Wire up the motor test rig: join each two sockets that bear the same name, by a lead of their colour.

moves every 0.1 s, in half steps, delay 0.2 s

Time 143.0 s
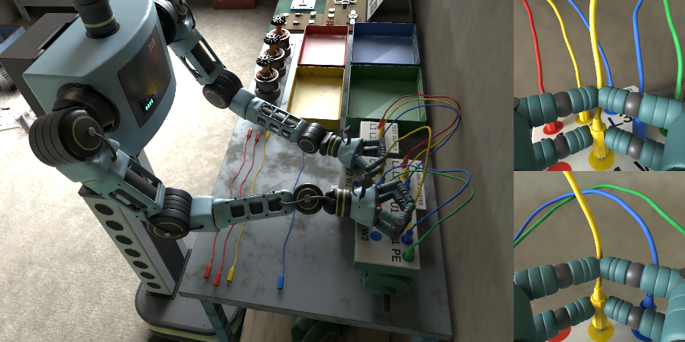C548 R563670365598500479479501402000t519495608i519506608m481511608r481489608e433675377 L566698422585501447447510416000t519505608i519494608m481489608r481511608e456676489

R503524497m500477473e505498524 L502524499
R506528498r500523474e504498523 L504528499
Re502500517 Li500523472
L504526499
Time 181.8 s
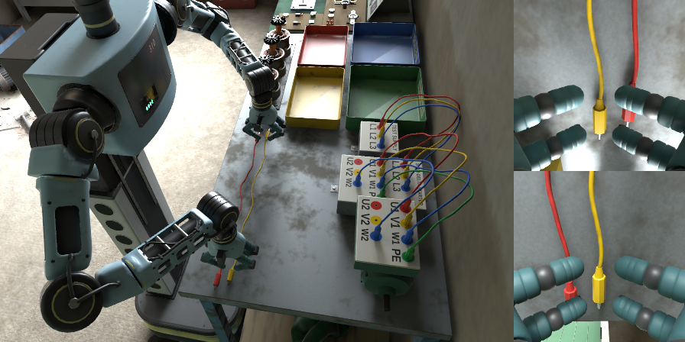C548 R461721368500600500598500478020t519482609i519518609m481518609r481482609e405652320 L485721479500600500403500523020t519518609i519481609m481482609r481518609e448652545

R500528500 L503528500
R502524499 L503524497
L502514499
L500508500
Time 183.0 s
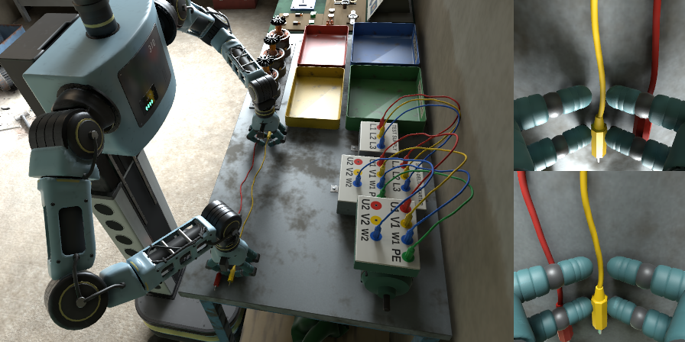C548 R462727368500600499597500477006t519490609i519512609m481513609r481487609e405654321 L486727480500600501402500522006t519510609i519488609m481487610r481512608e447655543

Lt500495500i500505500
Rt500504501i500496501 Lt500495500i500505500
Rt500505500i500495500 Li500505500
Lt500497497i500504497m500504498r500497499
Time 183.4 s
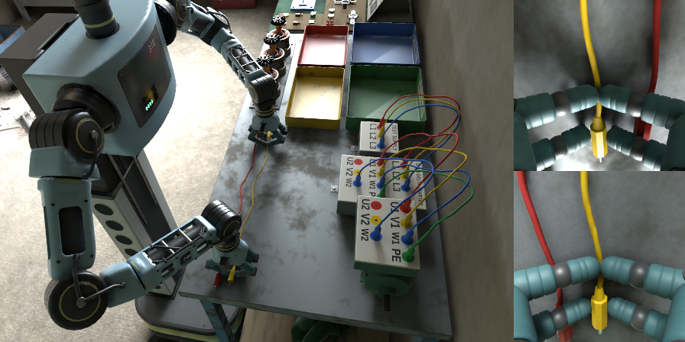C548 R462727368500600499597499477000t519493609i519508609m481514609r481486609e405654321 L486727480500600500402500522000t519506610i519492610m481486609r481513608e447655543

Rt500502498i500497498m500497499r500503499 Lt500495495i500508493m500508495r500493496
Rt500504496i500493495m500493497r500507497 Lt500493493i500511491m500511493r500490494
Rt500506494i500489492m500490494r500510494
R497500500 L498500501t500493495r500493496
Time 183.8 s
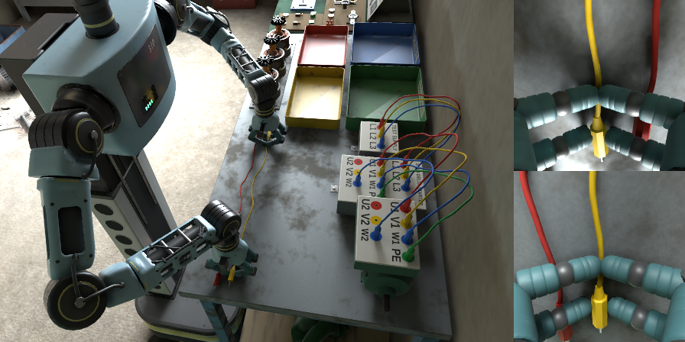C548 R462727368501600500597499477000t519494609i519508609m481513608r481487609e405654321 L486727480500600500402500522000t519506609i519492609m481488608r481511607e447655543

R497494500r500509494 L498494501m500509495
R497484500 L498484501
R498466501 L499466498
R497452500 L497452500
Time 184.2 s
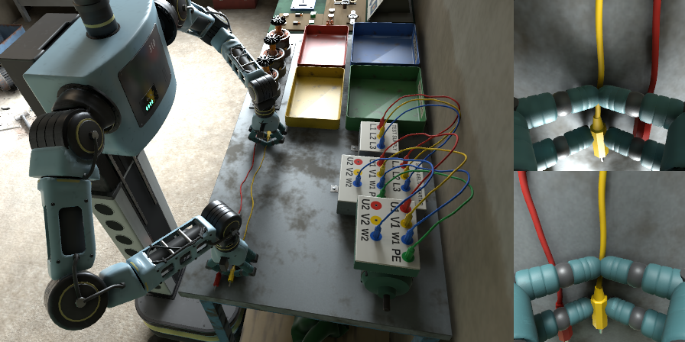C548 R462727368500600500597500477000t519495609i519507609m481512608r481488608e405654321 L486727480500600500402500522000t519505609i519493609m481488608r481511607e447655543

R497460500 L497460500
hold
hold
R500498500
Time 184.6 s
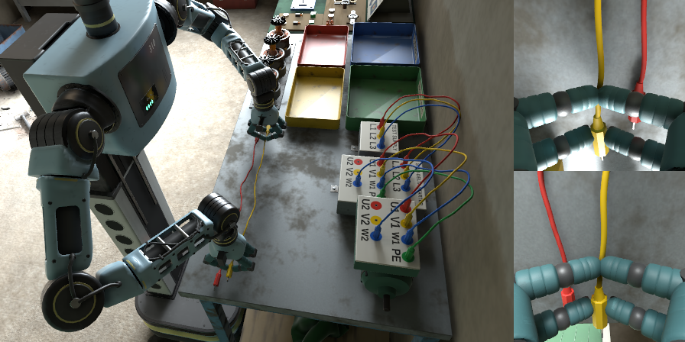C548 R462720368500600500597500477000t519495609i519507609m481512608r481488608e404651320 L486720480500600500402500522000t519505609i519493609m481488608r481511607e448652545

hold
hold
hold
R500478503502502499500 L504484499496498498500
R502452506505504496500t500509493i500487489m500488491r500512491 L513466497492496497500t500491493i500514489m500512490r500489492
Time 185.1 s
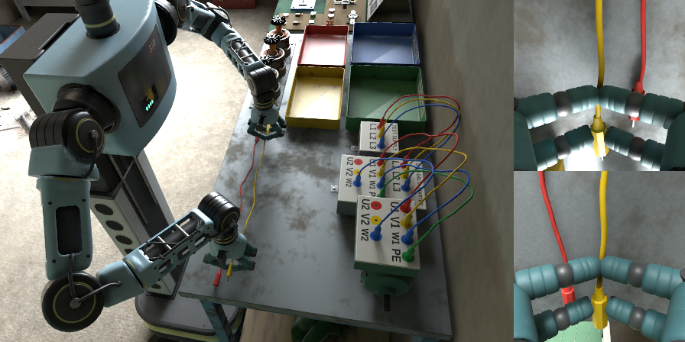C548 R462720368500600500597500477000t519495609i519507609m481512608r481488608e405651320 L486720480500600500402500522000t519505609i519493609m481488608r481511607e448652545

R511418509506508489500t500510492i500485488m500486490r500514490 L523442490482490492500t500490492i500515487m500514489r500487491
R518396511511514482500i500485487m500486489r500514489 L532426485474482488500
R527382513514518480500e499454474 L538418480467478484500
R537380512516520478500e504458478 L543420473464476483500
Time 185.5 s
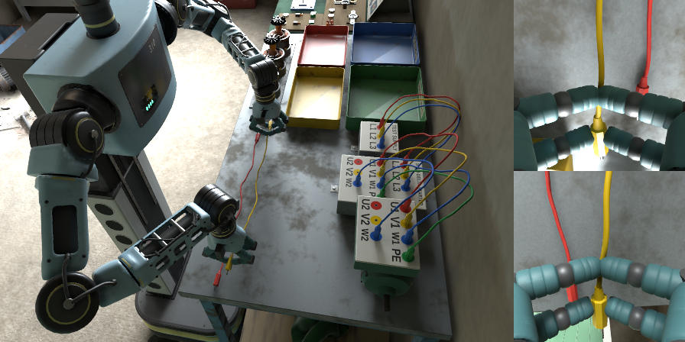C548 R464708369506600503596495473000t519495609i519507609m481511608r481488608e404647317 L490712478504600492401506516000t519505609i519494609m481489608r481511607e448648548

R547384512516520478500e515466484 L548422466464476483500
R555390511517520477500e515478490 L549426462464474483500e502470514
R560394508517522477500 L552430460466472482500
R565400507519522476500 L552436457466472482500
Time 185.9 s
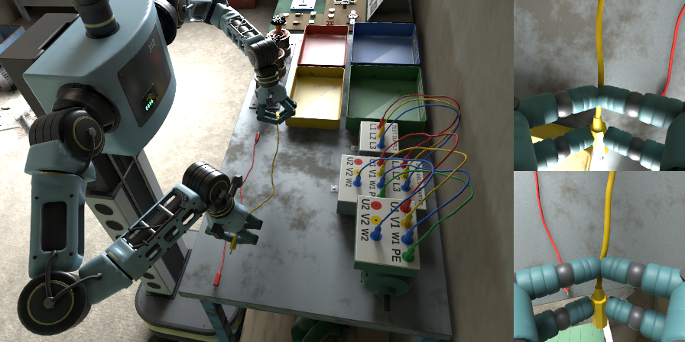C548 R472688372519598511591486461000t519495609i519507609m481511608r481488608e406641314 L498698472517595473402517499000t519505609i519494609m481489608r481511607e448641551

R570404508519522476500 L553440454467472481500
R575410506519522476500 L553444451467472481500
R578416504519522476500 L553450451469470482500
R579422502519522476500 L554454450469470482500
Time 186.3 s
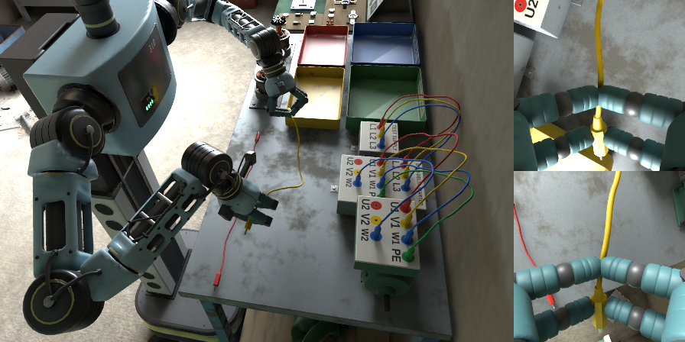C548 R484671373534592518583479448000t519495609i519507609m481511608r481489608e411641314 L508687464532586460406526478000t519505609i519494609m481489608r481511607e448643550

R581428504520522474500 L553458448470470481500
R582434503520522474500 L553460445469470479500
R584440501520524472500 L555466444469470479500
R585444500522524470500 L555470444469470479500
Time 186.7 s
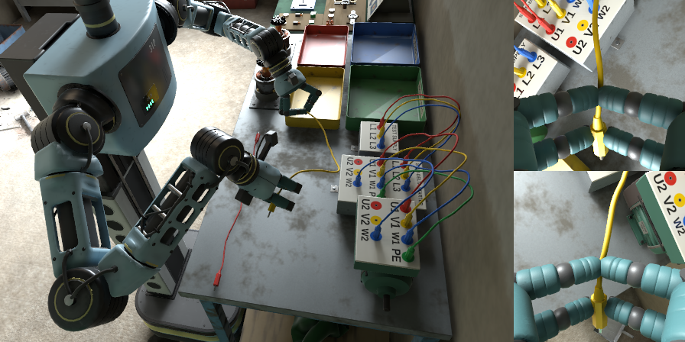C548 R497660374547585522573476436000t519495609i519507609m481511608r481489608e417643316 L517680457547575453413529460000t519505609i519494609m481489608r481511607e449650546

R585452500523526469500 L555478444470474478500
R584458498522526467500 L552482444470476478500
R578470498522528467500 L547488448470480478500
R572478498519528467500 L544494453472484480500
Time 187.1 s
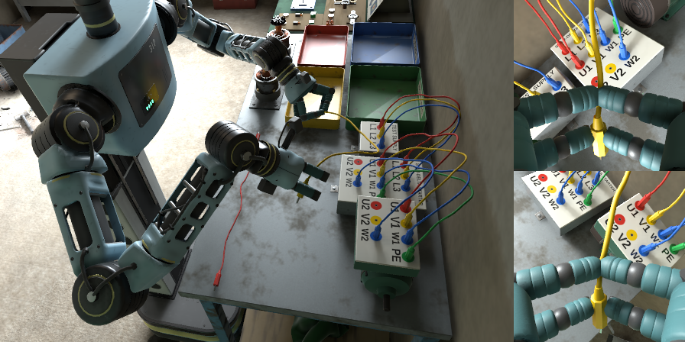C548 R514649374566571524557475422000t519495609i519507609m481511608r481489608e425647321 L529675446565557450427529439000t519505609i519494609m481489608r481511607e449664532

R567486497519530467500 L540500457474488480500
R561492497519530467500 L537504460476492481500
R556498497519530467500 L532510464477494483500
R550504496518530466500 L529514467478496484500
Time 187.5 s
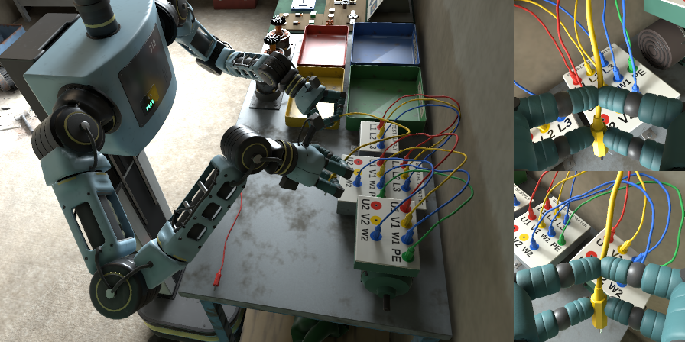C548 R526646374579557520540476412000t519495609i519507609m481511608r481489608e427651325 L537673439574543448435527429000t519505609i519494609m481489608r481511607e448670524

R544510496516532467500 L526518472480496486500
R540514497516532467500 L524518473478498487500
R536520498515532466500 L521522476479498489500
R534524497515530466500 L520524477479498489500
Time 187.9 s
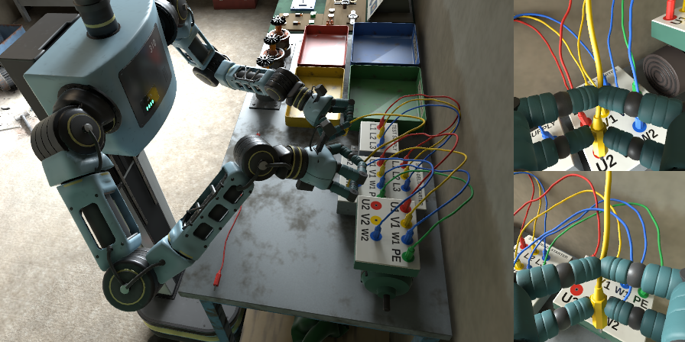C548 R536646372592537509517482403000t519495609i519507609m481511608r481489608e427661334 L543676432579528445439522424000t519505609i519494609m481489608r481511607e445676514

R531528496515530466500e485556577 L518526481479496489500
R527530495515530466500e484554585 L517528483479494489500
R524536495515530466500 L515532484481494490500
R520540493515530466500 L514536485481492490500
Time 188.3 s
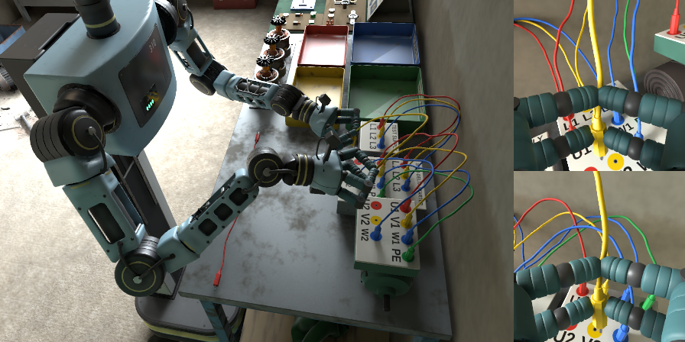C548 R543650371598518495496490401000t519495609i519507609m481511608r481489608e425671346 L547680429582515444442517420000t519505609i519494609m481489608r481511607e442678507

R517550493513524473500 L512542487482492492500
R515556492510518478500 L509546489486494493500
R510554494 L505542490
R505544496 L503532495
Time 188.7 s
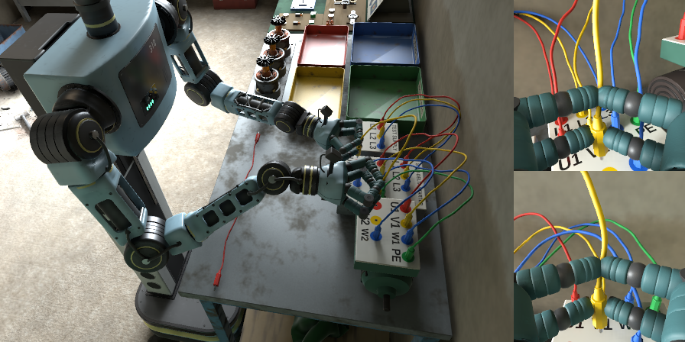C548 R547656369598504482482500402000t519495609i519507609m481511608r481489608e422677360 L550686427584506446446511417000t519505609i519494609m481489608r481511607e440680499

R502526499 L500518497500498500500
R499512498 L499508498
hold
hold
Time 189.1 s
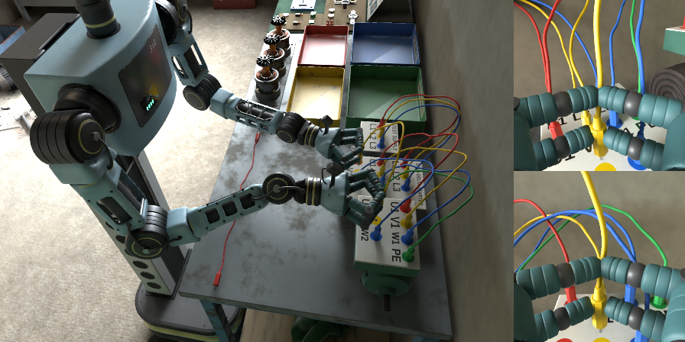C548 R548663369598500480480502402000t519495609i519507609m481511608r481489608e420679369 L551691425585504447447510416000t519505609i519494609m481489608r481511607e439681495

hold
hold
hold
L498498501
L498496501
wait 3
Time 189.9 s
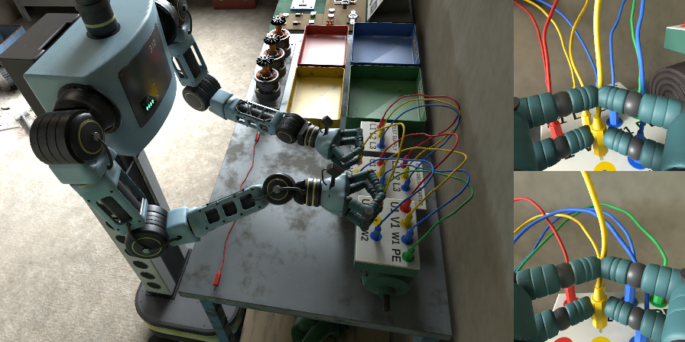C548 R548664369598500479479502402000t519495609i519507609m481511608r481489608e420679369 L551691426585504447447510416000t519505609i519494609m481489608r481511607e439681494

R498510501501502502500e502500499 L500512500498500501500
R498522501503502503500e500500503 L500526500497500503500
R498526501 L499530498
R498524501 L497526500
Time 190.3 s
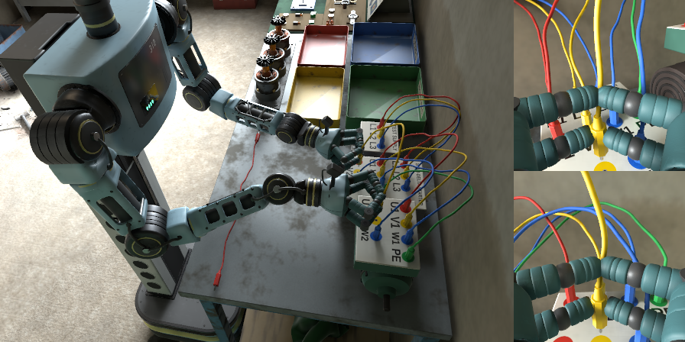C548 R548665369598501479479502402000t519495609i519507609m481511608r481489608e420679369 L551692425585504447447510416000t519505609i519494609m481489608r481511607e439681494

R497520500 L497518500
R497518500 L498516501
R497514500 L498514501
R498510501 L498512501
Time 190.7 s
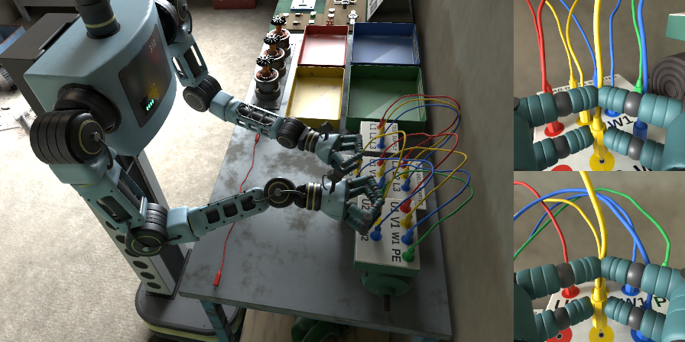C548 R548669369598502479478503402000t519495609i519507609m481511608r481489608e419679370 L551697425585504447447509416000t519505609i519494609m481489608r481511607e439681493

R498506501
hold
L500502500
hold
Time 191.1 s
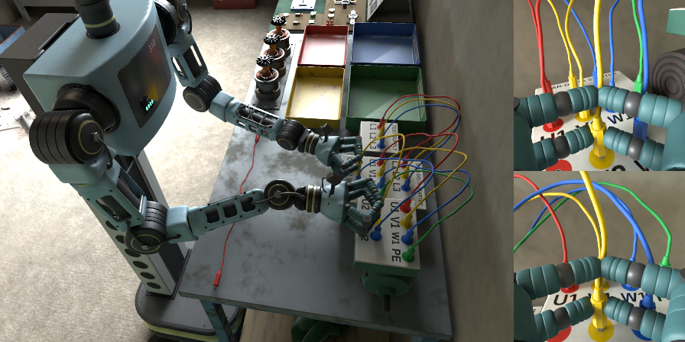C548 R548671369598502479479503402000t519495609i519507609m481511608r481489608e419679372 L551698425585504447447509416000t519505609i519494609m481489608r481511607e439681493

hold
hold
R500506500 L498506501
R500514500t500514487i500479479m500481481r500520481 L500514500t500486487i500520479m500520481r500482483
R500518500t500517482i500476471m500477474r500524474 L500518500t500483482i500524471m500524473r500478476
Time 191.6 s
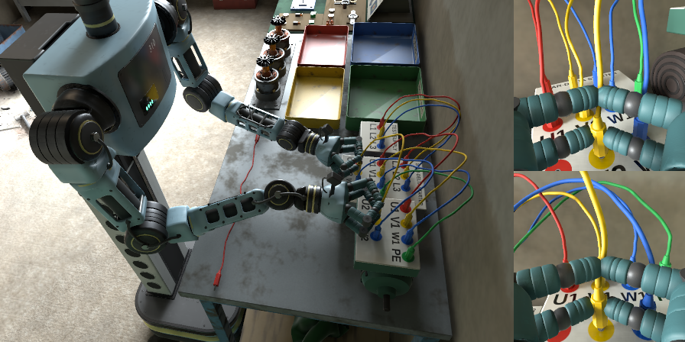C548 R548671369598502479479503402000t519495609i519507609m481511608r481489608e419679372 L551698425585505447447509416000t519505609i519494609m481489608r481511607e440681493

R500520500i500476470m500477473r500524473 L502520499t500483481r500477475
R502524499t500516483i500476472m500478477r500522476 L502524499
R504526499i500477473r500521477 L503526497
R504520499 Lt500483482
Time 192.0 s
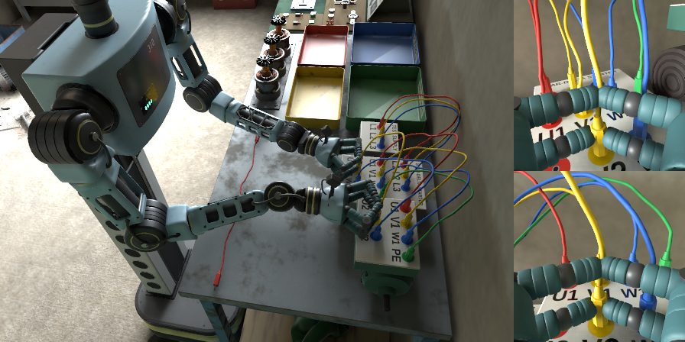C548 R548672369598502479479503402000t519496608i519506608m481510607r481491607e419679373 L551700425585504447447509416000t519504608i519494608m481490608r481510607e440680492

R504520499i500476472m500478476r500522476
Rt500516483i500476471m500478475r500522475
Rt500517482i500476470m500477474
hold
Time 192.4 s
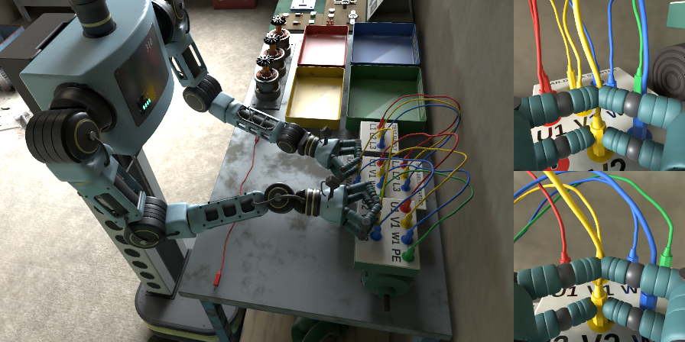C548 R548674369598501479479503402000t519496608i519506609m481510607r481490607e419679375 L551701425585504447447509416000t519504608i519494608m481489608r481510607e441680491

hold
hold
hold
R506510498 L504512499
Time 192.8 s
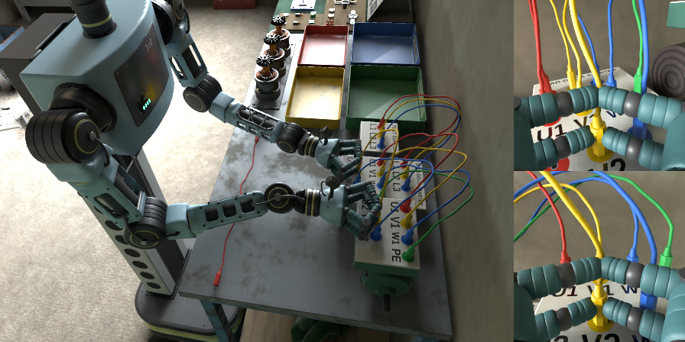C548 R548674369598501479479503402000t519496608i519506608m481510607r481490607e419679375 L551701425585504447447509416000t519504608i519494608m481489608r481510607e441680491

R506502498t500516483i500476471m500478475 L504504499r500478476
R506500498t500510489i500482480m500482483r500517483 L503502497t500489488i500517480m500519481r500483483
Rt500497497i500497494m500495495r500504495 L502502499t500502497i500502494m500506494r500496496
Rt500487501i500510500m500507502r500493502 L502502499t500512501i500489501m500494501r500507502
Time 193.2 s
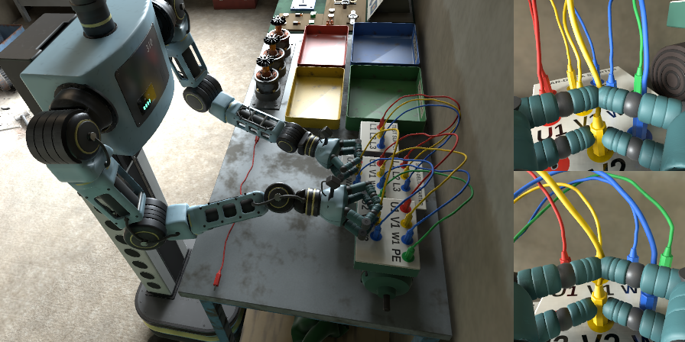C548 R548673369598502479479503402000t519496608i519506609m481510607r481490607e419680374 L551701425585505447447509416000t519504608i519494608m481489608r481510607e441681492

Rt500487501i500513501m500509502r500491502 Lt500514502i500487502m500492501r500508503
Rt500489502m500509503r500491503 Lt500513502i500486503m500492502r500509503
Rt500496501i500506501 Lt500505501i500493501m500495501r500506502
Rr500498501 Li500498500m500499500r500502500
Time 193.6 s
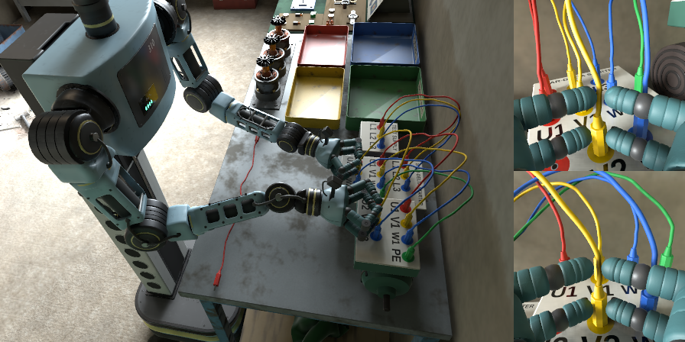C548 R548674369598503479479503402010t519486608i519512608m481514608r481486608e419680374 L551701425585505447447509416010t519514609i519488608m481485608r481514608e440681492

R494496500r500501500 L496498501t500498500r500499500
R484494500 L488494505
R474490504m500502502 L479490513
R457484508497496505500m500500501e467504462 L463482522504502502500
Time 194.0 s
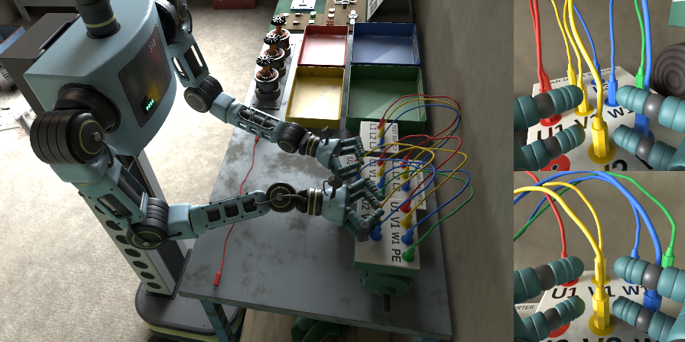C548 R549674369598502478478503402020t519482609i519518609m481518608r481481609e419680374 L551701425585505447447508416021t519519609i519481609m481481609r481519609e440681492

R442478513492494512500m500499500e461500441 L451476529510504502500
R435482514487494525500m500498499e467494420 L447476530517508507500
R437488513485494534500 L447482530524510509500
R440498510484494543500 L450488533528512510500
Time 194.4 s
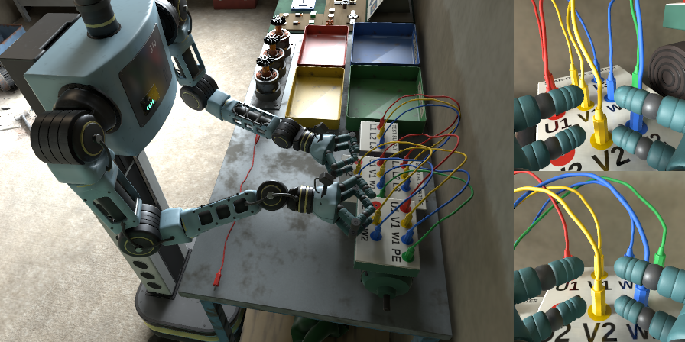C548 R541671370598506480480500402020t519482609i519518609m481519610r481482609e412680366 L545698429584508446446511417020t519518609i519481609m481481609r481518609e434681500

R438502509486492547500 L449494536529512512500e501476589
R434508507486490547500 L446496539530512513500e505470594
R430510505487486546500 L443498542530512513500e508464591
R428516502489484545500 L439502543532512515500e510458590
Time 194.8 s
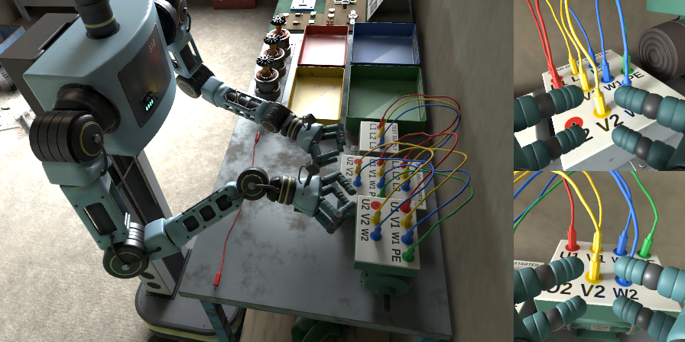C548 R531671371594527482485486402020t519482609i519518609m481518609r481482609e410677354 L536696435579522444440520423020t519518609i519481609m481481609r481518609e432677515

R425518499490480546500 L440504544532514515500
R425522496490476543500e481470439 L442508546532514515500
R427526495490472540500e479466436 L444510546530516516500
R428530494490468538500e473462436 L444512546530516516500
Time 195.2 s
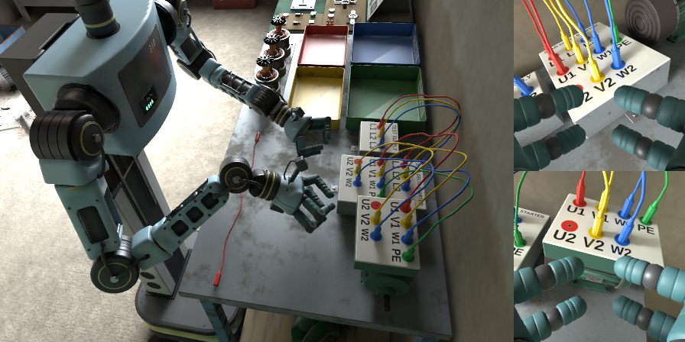C548 R520673372587547487497478403020t519482609i519518609m481518609r481482609e408675347 L527697441574538444433527431020t519518609i519481609m481481609r481518609e433672527

R428530494492466536500e471460440 L443514544529518517500
R430532492491466535500e468456443 L446514545529518517500
R431534494491464532500 L446516545527520516500
R432536493489464530500 L449516545529520515500
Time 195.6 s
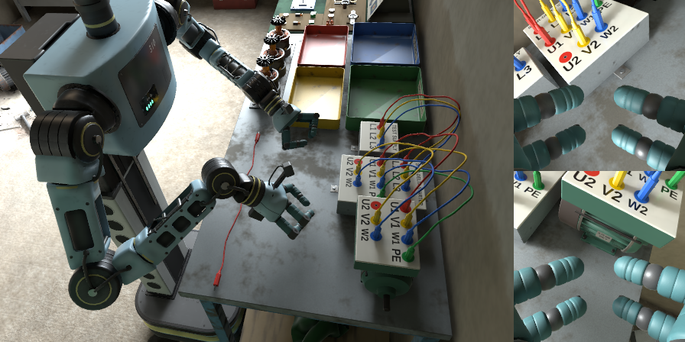C548 R507679371576565498520474406020t519482609i519518609m481518609r481482609e403669336 L517699449564554445424531443020t519518609i519481609m481481609r481518609e436662540

R432538493489462530500 L450518543530520516500
R434538491488462529500 L452518542529520517500
R434540491488460529500 L452520542529520517500
R434542491487460527500 L452520542529522517500
